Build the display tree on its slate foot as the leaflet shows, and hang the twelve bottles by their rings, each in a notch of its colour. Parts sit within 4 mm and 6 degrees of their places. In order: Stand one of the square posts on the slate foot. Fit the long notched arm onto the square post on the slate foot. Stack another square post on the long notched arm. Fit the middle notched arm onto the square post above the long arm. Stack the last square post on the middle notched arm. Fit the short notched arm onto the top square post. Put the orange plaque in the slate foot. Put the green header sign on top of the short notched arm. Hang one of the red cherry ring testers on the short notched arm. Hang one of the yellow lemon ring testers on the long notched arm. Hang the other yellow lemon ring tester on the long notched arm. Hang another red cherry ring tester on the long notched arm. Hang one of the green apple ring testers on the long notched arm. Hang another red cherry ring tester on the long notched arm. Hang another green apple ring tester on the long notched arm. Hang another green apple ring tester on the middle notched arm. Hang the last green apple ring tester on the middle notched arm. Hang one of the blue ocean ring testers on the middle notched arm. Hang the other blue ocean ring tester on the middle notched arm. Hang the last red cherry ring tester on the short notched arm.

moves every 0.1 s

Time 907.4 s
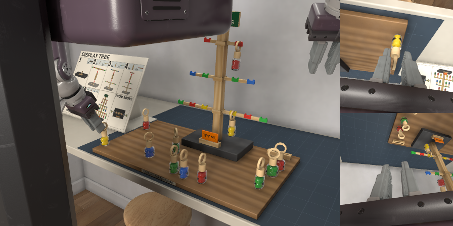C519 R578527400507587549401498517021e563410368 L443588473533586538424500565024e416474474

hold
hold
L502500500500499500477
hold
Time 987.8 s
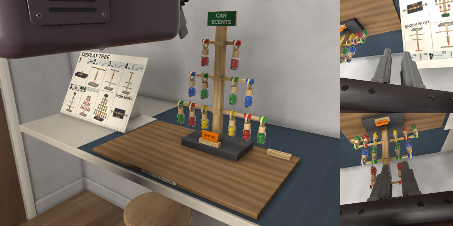C519 R506513452529586541420498561021e491404393 L444527507546587520461500592022e418416462

hold
hold
hold
hold
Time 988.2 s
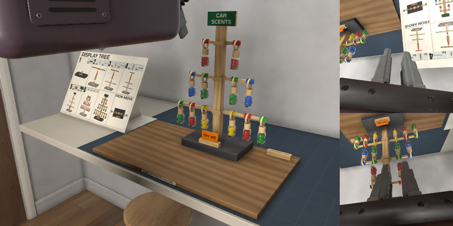C519 R506513452529586541420498561021e491404393 L444527507546587520461500592022e418416462

done
